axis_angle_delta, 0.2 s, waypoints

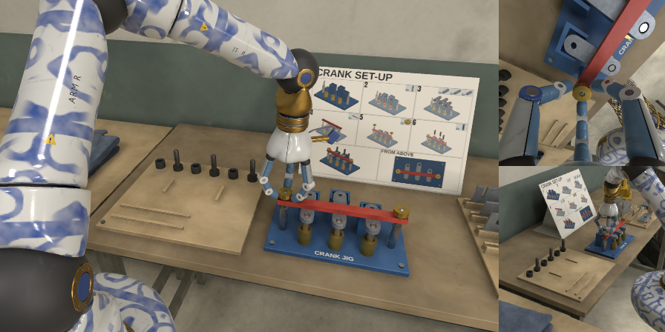R 468 -206 105, 0 1 -100, -100 0 0, 32, tips 0 -23 146, 21 13 147, -21 12 146. Base. Camera -106 -269 537, 81 20 -54, 24 -97 0

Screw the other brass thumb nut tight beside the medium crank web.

position: 0.1 0.0 0.1; rotation: 0.00 -0.02 1.00 28.0; gripper: 3.4; thumb: 0.0 -0.2 0.0; index: 0.0 0.0 0.0; middle: 0.0 0.0 0.0
base: 0.0 0.0 0.0
